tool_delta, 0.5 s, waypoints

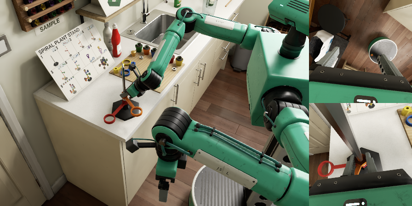R -126 862 976, -63 70 34, 48 0 88, 27. L 49 645 383, 0 100 0, 18 0 98, 110. Base. Camera 979, 2 69 73, 100 -3 0

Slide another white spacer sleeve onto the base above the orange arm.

R499500496500500500516 L500500500500500500500 B500500500
